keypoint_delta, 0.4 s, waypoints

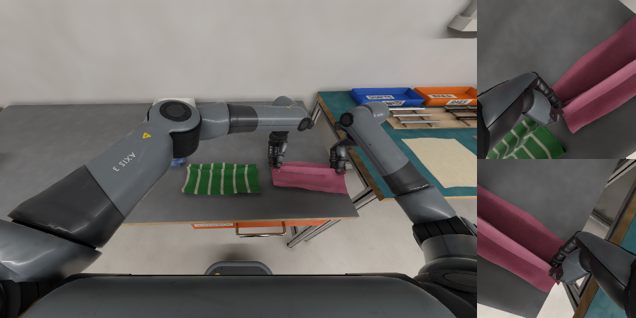R 382 515 351, -9 71 -70, 9 71 70, 0, tips 17 35 124, 24 51 125, 6 51 124, -13 47 121. L 160 519 378, -7 71 -70, -7 -71 -71, 0, tips 17 -34 124, 24 -49 125, 6 -45 124, -13 -47 121. Base. Head 0 52. Camera 1361, 0 79 62, 100 0 0

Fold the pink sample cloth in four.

R500499500497477476503525523t500485500i502522500m500520500r498522500 L500500499497475477502524525t500514500i502477501m500474501r498473501 B500500500 E500500
